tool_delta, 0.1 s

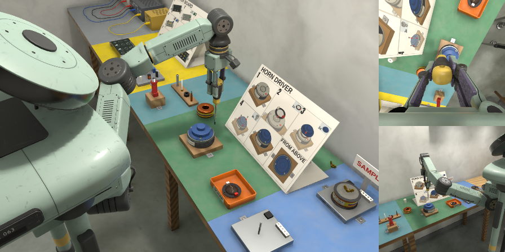R 99 663 1055, 1 100 0, -71 1 -71, 31. Base. Camera 924, 0 62 79, 100 0 0

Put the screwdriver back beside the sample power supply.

R549503493500501467470 B500500500
